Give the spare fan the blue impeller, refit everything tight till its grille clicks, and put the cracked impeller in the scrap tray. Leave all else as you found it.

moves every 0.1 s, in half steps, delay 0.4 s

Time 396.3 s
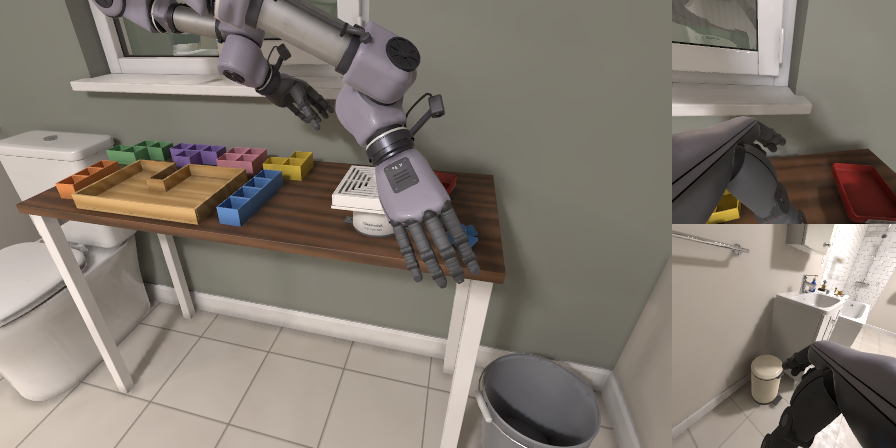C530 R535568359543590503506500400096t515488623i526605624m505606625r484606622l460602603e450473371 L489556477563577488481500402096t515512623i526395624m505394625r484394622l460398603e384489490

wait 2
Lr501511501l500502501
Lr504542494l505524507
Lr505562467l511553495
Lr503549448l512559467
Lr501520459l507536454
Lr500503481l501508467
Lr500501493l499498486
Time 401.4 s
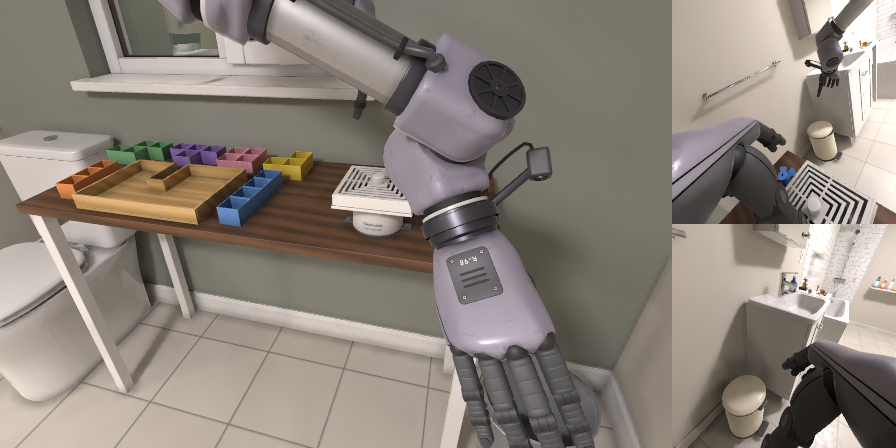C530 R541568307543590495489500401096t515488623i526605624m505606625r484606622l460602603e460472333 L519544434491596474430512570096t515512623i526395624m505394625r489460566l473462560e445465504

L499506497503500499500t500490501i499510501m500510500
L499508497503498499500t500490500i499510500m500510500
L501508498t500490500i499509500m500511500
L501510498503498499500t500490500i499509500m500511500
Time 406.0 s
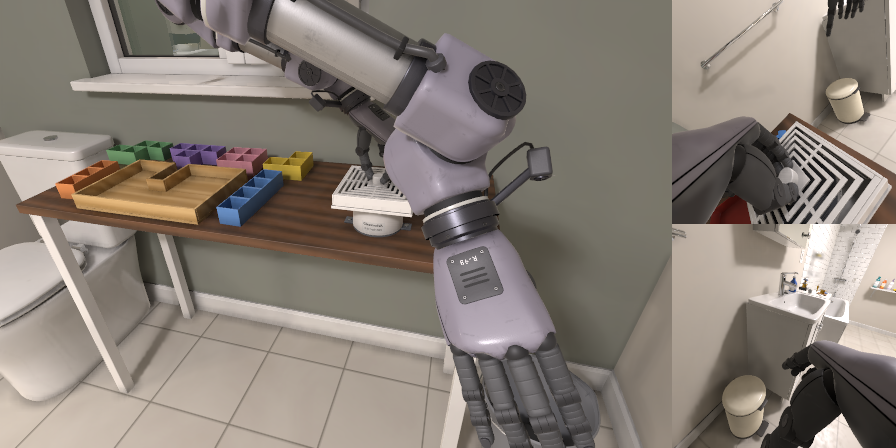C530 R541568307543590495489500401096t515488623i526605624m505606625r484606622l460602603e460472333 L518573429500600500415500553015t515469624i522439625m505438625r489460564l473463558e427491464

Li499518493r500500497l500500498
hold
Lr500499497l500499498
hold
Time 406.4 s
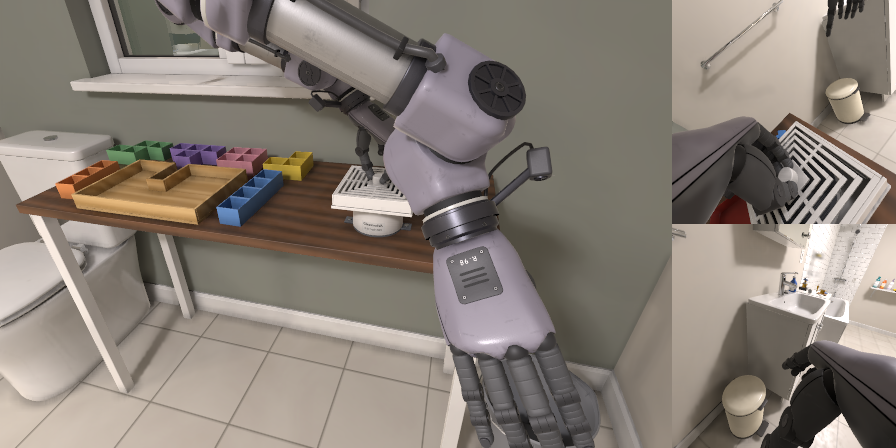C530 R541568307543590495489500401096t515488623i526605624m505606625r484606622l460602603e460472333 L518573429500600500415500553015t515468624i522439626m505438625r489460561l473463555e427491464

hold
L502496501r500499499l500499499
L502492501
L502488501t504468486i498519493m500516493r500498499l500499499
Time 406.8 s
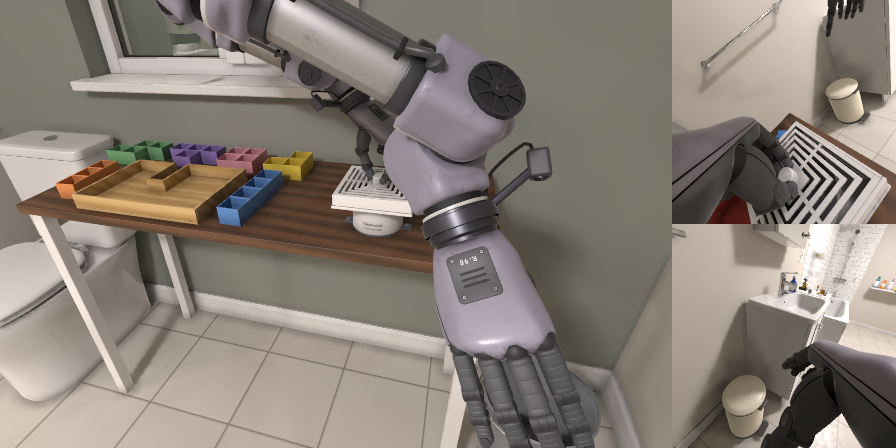C530 R541568307543590495489500401096t515488623i526605624m505606625r484606622l460602603e460472333 L518573429500600500415500553015t515468624i522439626m505438625r488459558l473462553e427491464

L502484501t504464483i498522491m500518491l500499499
L500488500t505463481i498523490m500519490
L498488499t504469486i498519492m500515492l500499499
L500482500t504470487i499518493m500515493
L499474502
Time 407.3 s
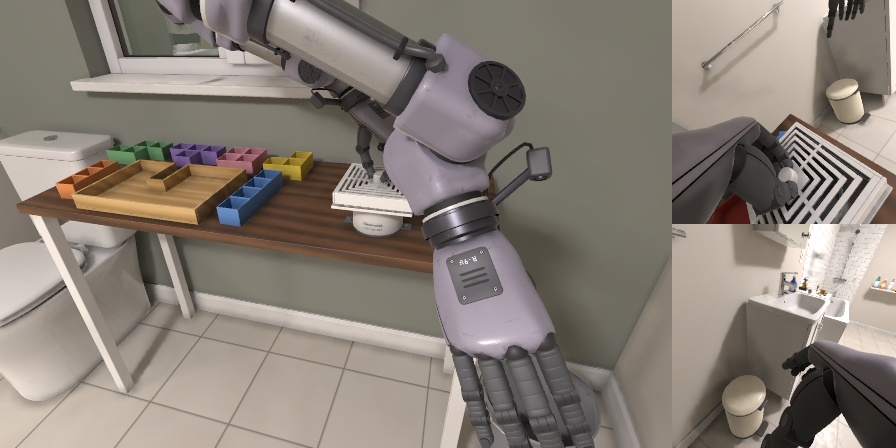C530 R541568307543590495489500401096t515488623i526605624m505606625r484606622l460602603e460472333 L518571429500600500415500552014t515468624i522439626m505438625r488457556l472460551e427491465

L501462503
L498456508t505466484i498520491m500517491
L493462532t506462481i498522490m500519490
L487470560t507459478i498524489m500521489
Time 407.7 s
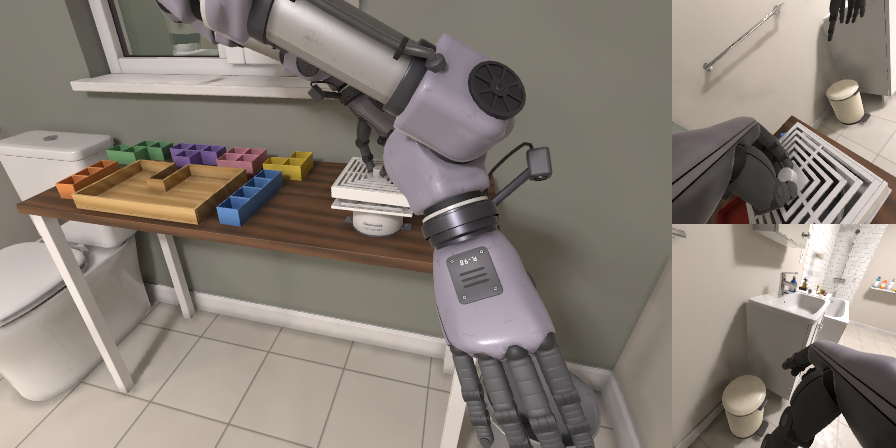C530 R541568307543590495489500401096t515488623i526605624m505606625r484606622l460602603e460472333 L518567429500600500415500553015t514468624i522439626m505438625r488457556l472460550e426490467

L479482590
L475492608
L473500620
L473508620
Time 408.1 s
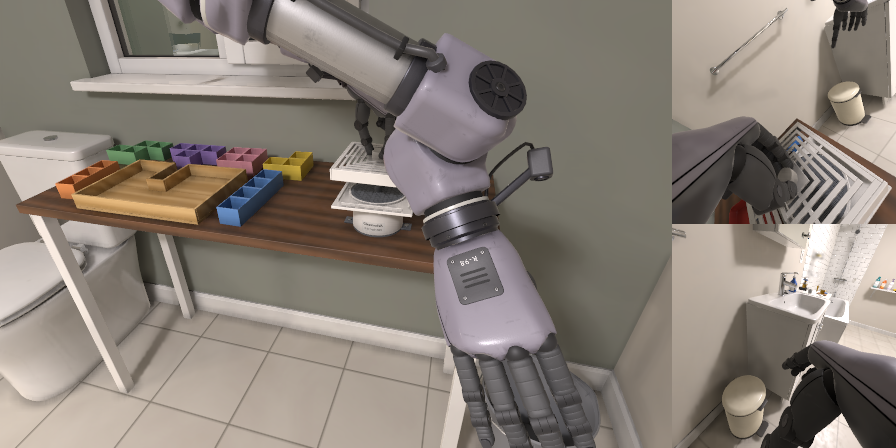C530 R541568306543590495489500401096t515488623i526605624m505606625r484606622l460602603e460472332 L516559436500600500415500552014t514468624i522440626m505438625r488457556l472460550e425484478

L475524612
L475542603
L480568583
L487590560
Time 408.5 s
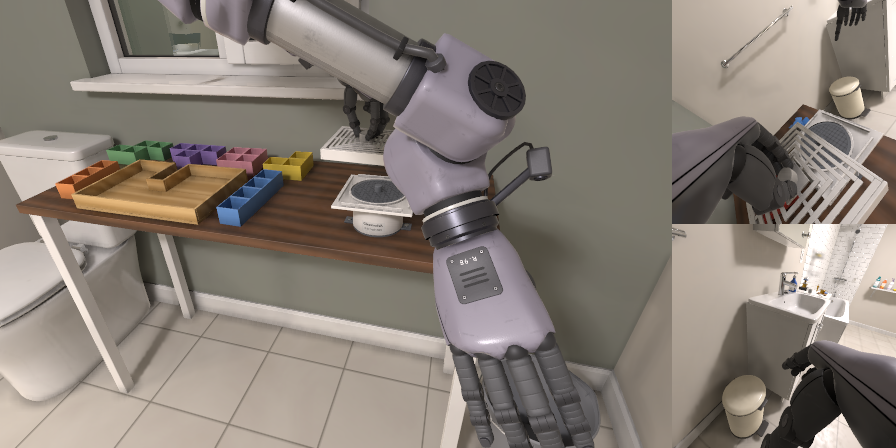C530 R541568307543590495489500401096t515488623i526605624m505606625r484606622l460602603e460472333 L511559459500600500415500553014t514468624i522440626m505438625r488457556l472460550e429466500

L494602530
L498602513502500501500
L500578500
L498554499
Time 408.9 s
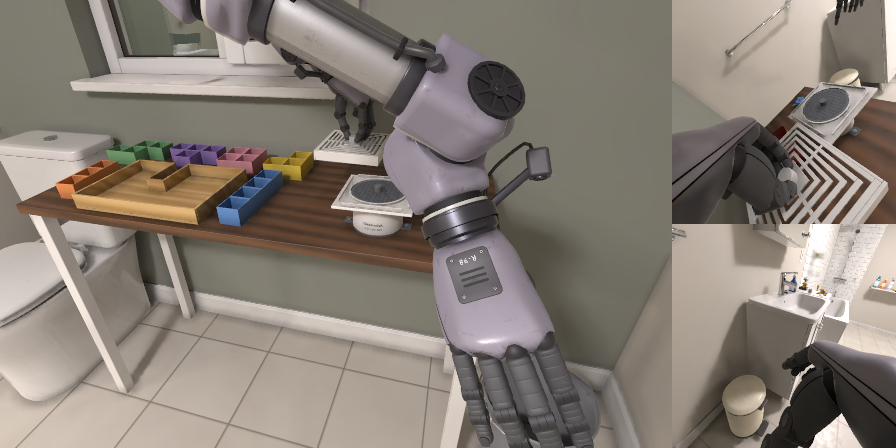C530 R541568307543590495489500401096t515488623i526605624m505606625r484606622l460602603e460472333 L507572477500600499415501552014t514468624i522440626m505438625r488457556l472460550e432465502

L499534502
L499522502
L500510500
hold
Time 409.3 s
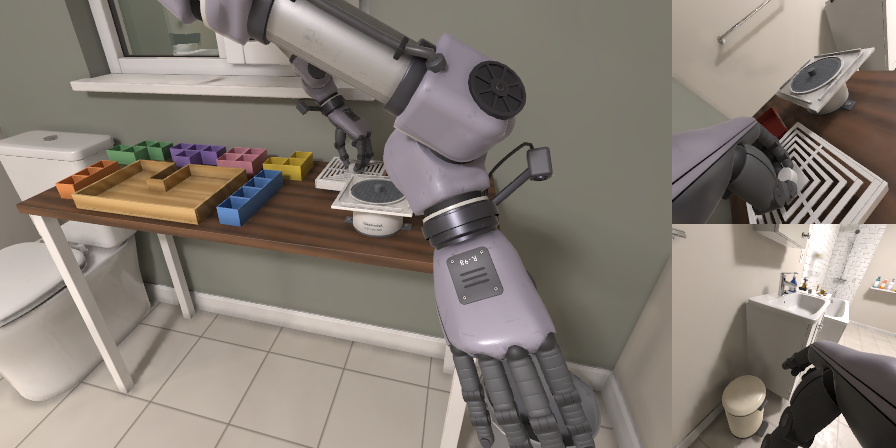C530 R541568307543590495489500401096t515488623i526605624m505606625r484606622l460602603e460472333 L506589478500600500415500552014t514468624i522440626m505438625r488457556l472460550e438476493

hold
Lt505468486i498518493m500516492
Lt502488497i499506498m500506498
Lt500501500i500499500m500499500
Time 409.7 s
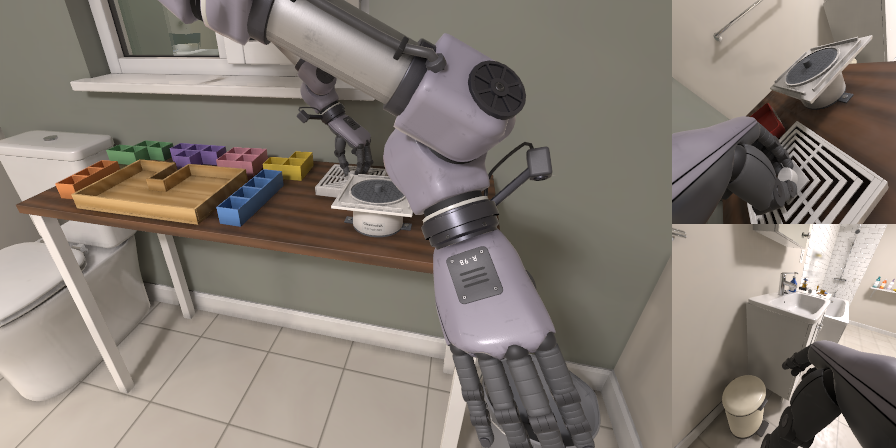C530 R541568307543590495489500401096t515488623i526605624m505606625r484606622l460602603e460472333 L506592478500600500415500552014t514468624i522440626m505438625r488457556l472460550e439477492

hold
Lm500499500
Lt500500499i500499500
L500498500t500502500i500497500m500497500
Lt500506500i501493500m500493500r500501503l500501502
Lt501506500i501492499m500492499r500503506l501502505
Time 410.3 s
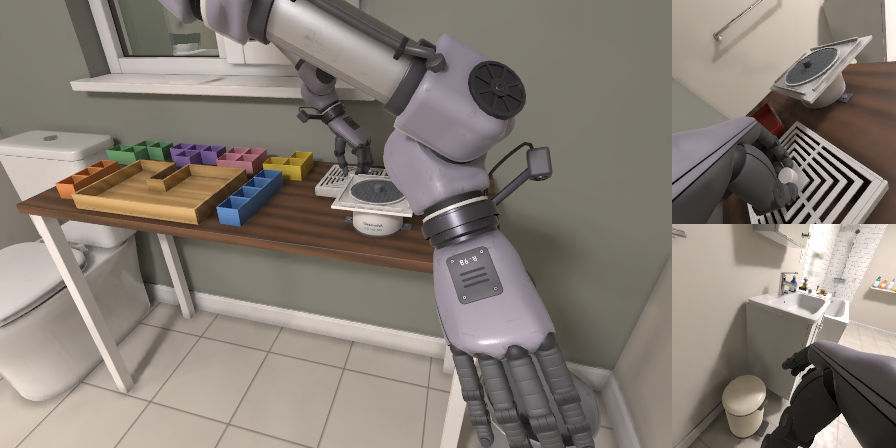C530 R541568307543590495489500401096t515488623i526605624m505606625r484606622l460602603e460472333 L506592478500600500415500552019t514471624i522438626m505436625r488457556l472460550e439477492

Lt501504501i500495500m500496500r500503507l501502506
Lt500501500i500499500m500500501r500501506l500502505
Lm500501500r500500504l500501504
Lt500499500
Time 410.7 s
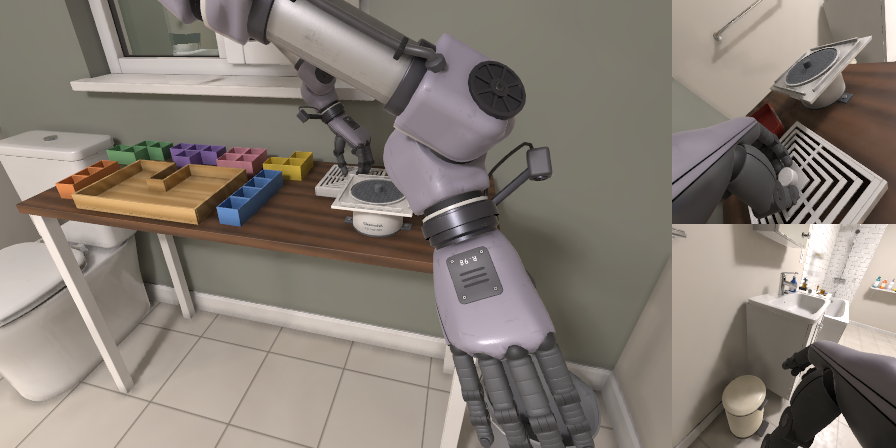C530 R541568307543590495489500401096t515488623i526605624m505606625r484606622l460602603e460472333 L506591478500600500415500552030t514476624i522431626m505430625r488458559l472461553e439477492

hold
Lr500500501
hold
L500496500
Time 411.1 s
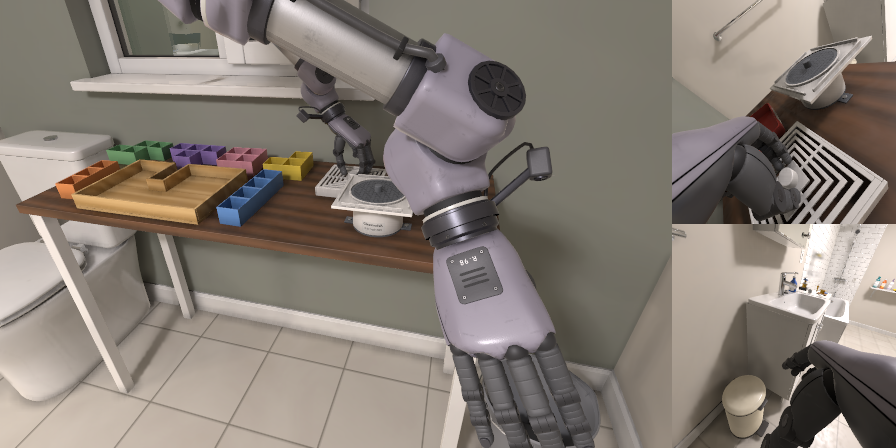C530 R541568307543590495489500401096t515488623i526605624m505606625r484606622l460602603e460472333 L506591478500600500415500552031t515476624i523430626m505430625r489460565l473463559e439477492

L500478500
L501460498
L503454484496498500500
L509458462487498500500
L517460433473496500500
L522460413462494501500
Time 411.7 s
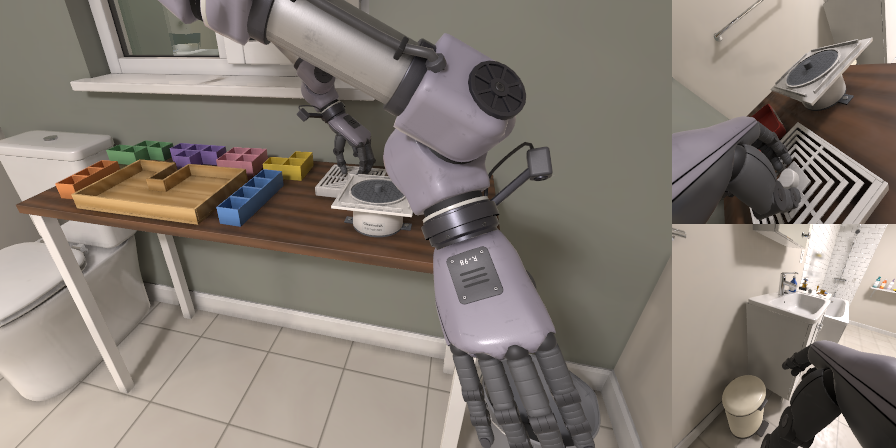C530 R541568307543590495489500401096t515488623i526605624m505606625r484606622l460602603e460472333 L506588478500600500415500552031t515476624i523430626m505430625r489460566l473463559e437475494

L522464408456492503500
L521466410454492504500
L521468410450492502500
L525464401445490503500
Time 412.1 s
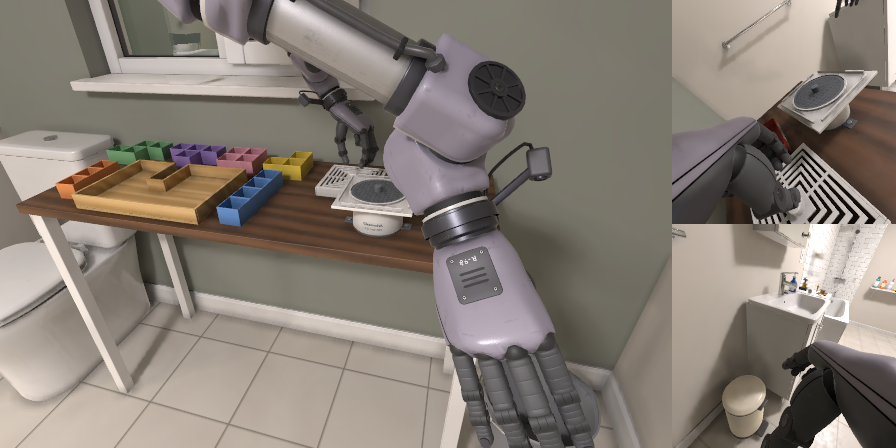C530 R541568307543590495489500401096t515488623i526605624m505606625r484606622l460602603e460472333 L509580468500599487414506550031t515476624i523430626m505430625r489460566l473463559e437472497

L527470402451490501500
L524488409460492501500
L514510434472494502500
L510526461484496501500
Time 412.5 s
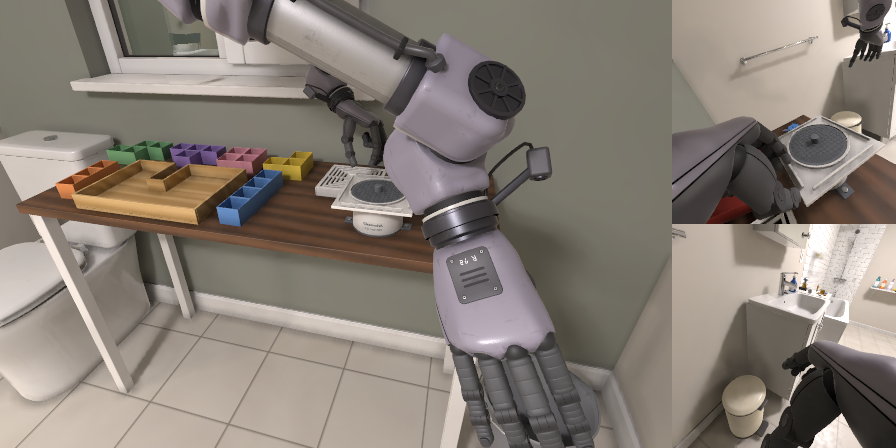C530 R541568307543590495489500401096t515488623i526605624m505606625r484606622l460602603e460472333 L513573448500589455411520540031t515476624i523430626m505430625r489460566l473463559e444474496

L503526484491500500500
L501512494496500500500
hold
L499500502
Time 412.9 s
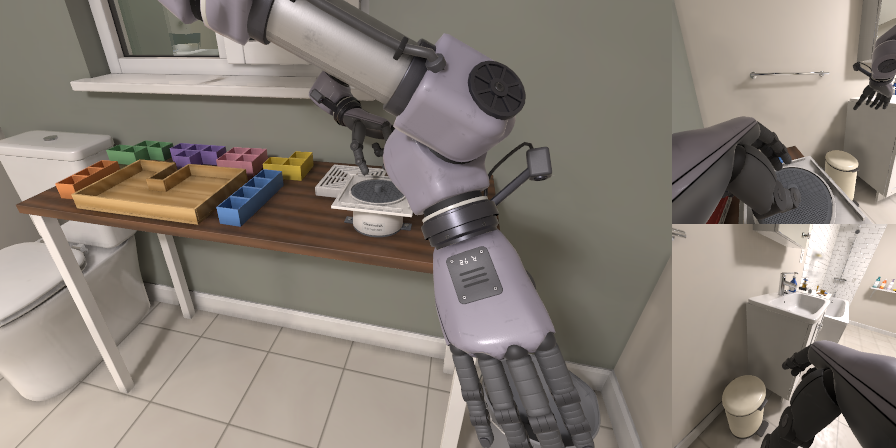C530 R541568306543590495489500401096t515488623i526605624m505606625r484606622l460602603e460472333 L517571431502575434408528529031t515476624i523430626m505430625r489460566l473463559e446482486

Li500501500
L500506500t500496500i500505500m500503500
L500516500t500495500i499506500m500504500
L500520500t500495500i499506500m500504500
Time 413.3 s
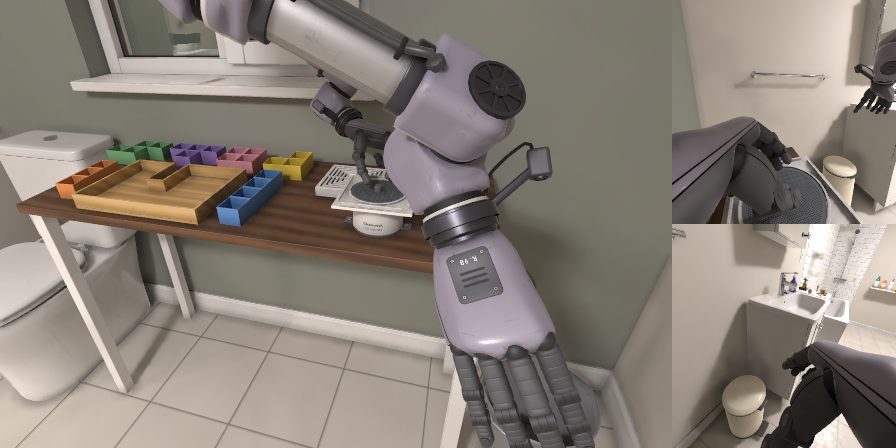C530 R541568307543590495489500401096t515488623i526605624m505606625r484606622l460602603e460472333 L517573429502574432408529528031t515476624i523430626m505430625r489460566l473463559e447483484

L500520500t500495500i499506500m500504500
L500514500t500496500i499506500m500504500
L500506500t500496500i499506500m500504501
L500504500t499497500i499506499m500504500
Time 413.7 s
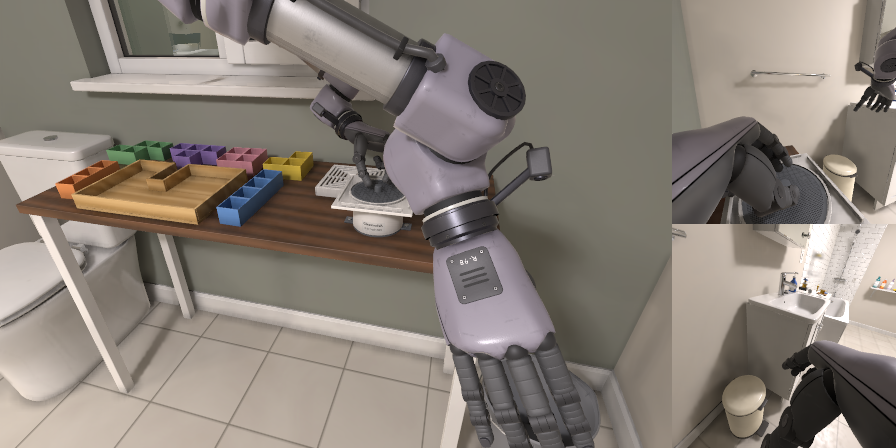C530 R541568307543590495489500401096t515488623i526605624m505606625r484606622l460602603e460472333 L517576429502573432408529528022t515472624i522436626m505434625r489460566l473463559e448485482

Lt499497500i499507499m500505500
Lt499497501m500501500
Lt499498499i500501499m500502499
Lt499492497i500503499m500504498r500500498l500499498
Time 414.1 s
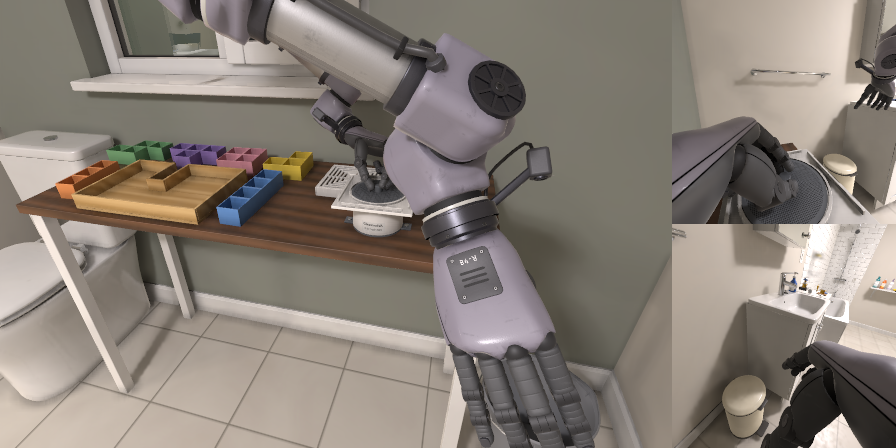C530 R541568307543590495489500401096t515488623i526605624m505606625r484606622l460602603e460472333 L517578430502573432408528528010t516465624i521444626m505438626r489460566l473463559e449486481

Lt500488495i500506498m500507497r500500497l500500497
Li499506498m500507497r500500497
Lt500488496i499507497m500509497r500500497l500500498
Lr500500497l500500498
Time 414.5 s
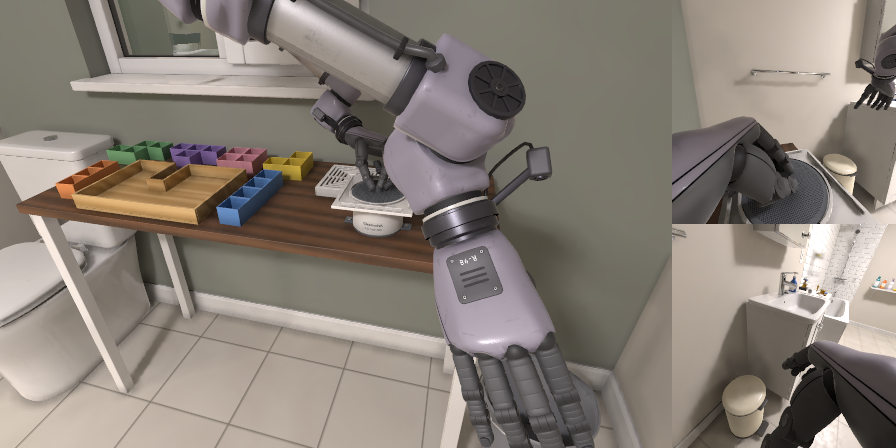C530 R541568307543590495489500401096t515488623i526605624m505606625r484606622l460602603e460472333 L517578429502573432408528528007t516464624i521445625m505439626r489460565l473462559e449486481

Lm500508497r500500497l500500498
hold
Li500504499r500499497l500499498
L499496502
L499488502
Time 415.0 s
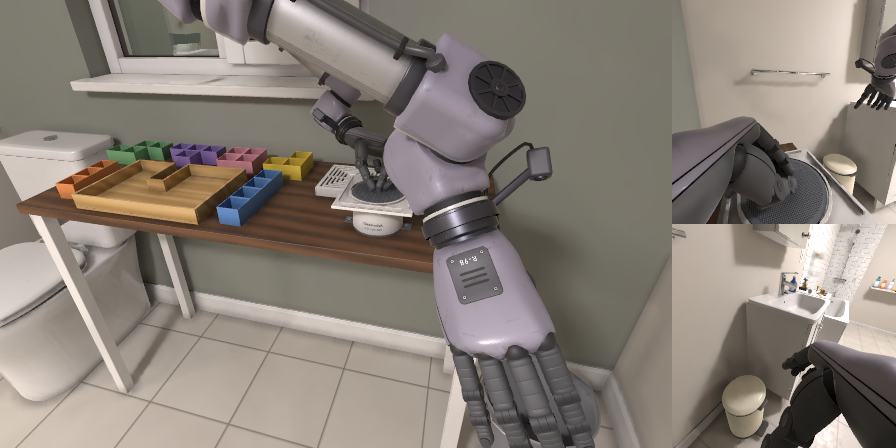C530 R541568307543590495489500401096t515488623i526605624m505606625r484606622l460602603e460472333 L517578429502573432408529528004t516463624i521448624m505440625r489460561l473462555e449486481

L502478501t501490497i500503499m500507497r500499498l500499498
L500468500t501492497i500501499m500506497
L488466501r500499499l500499499
L466470501
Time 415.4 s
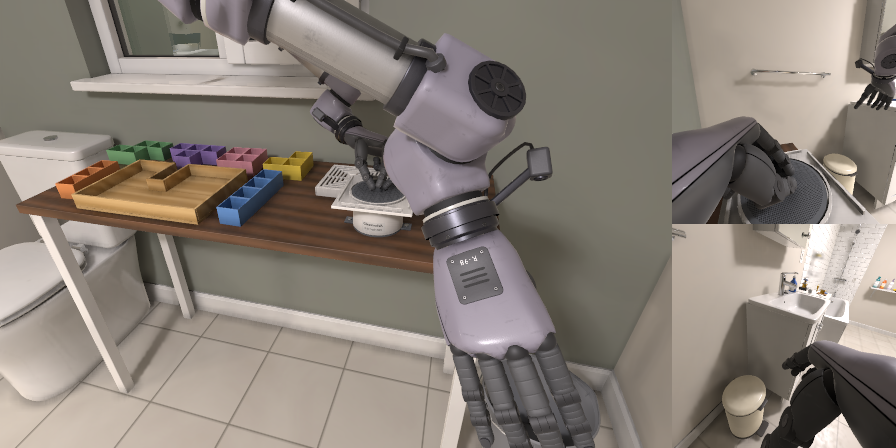C530 R541568307543590495489500401096t515488623i526605624m505606625r484606622l460602603e460472333 L517577430502574432408529528004t516463624i521448625m505440626r488459557l473461553e448485482

L434478504l500499500
L402490506
L378502508t500491497i500503499m500507497
L370508508t500489497i500504499m500508497
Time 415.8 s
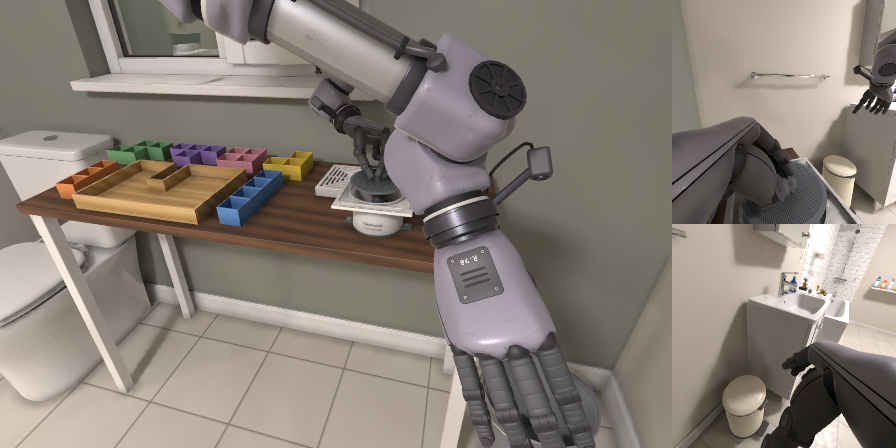C530 R541568307543590495489500401096t515488623i526605624m505606625r484606622l460602603e460472333 L515570430502574433408528528005t516463623i521447624m505440625r488457556l472460551e444481488

L378522508t501488496
L393544506m500509496
L424570506t501488496
L454592504
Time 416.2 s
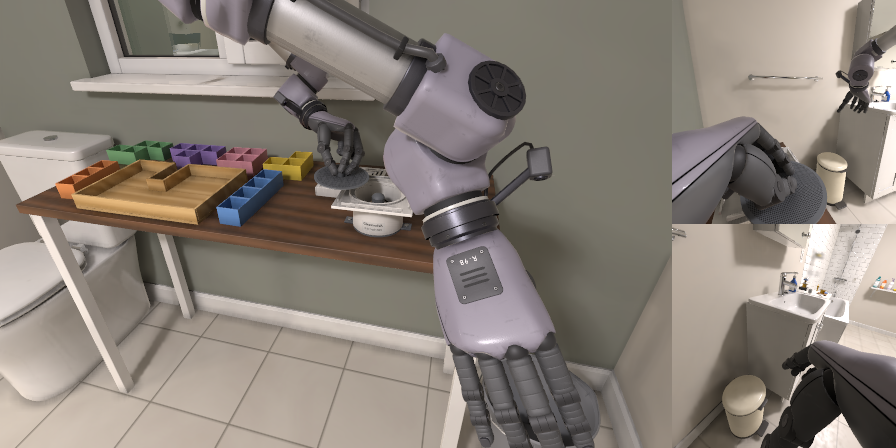C530 R541568307543590495489500401096t515488623i526605624m505606625r484606622l460602603e460472333 L495569431502574433408528528004t516463623i521448624m505440625r488457556l472460551e435476492

L479594501t501489497
L494582499t501488496
L500560500
L500536500
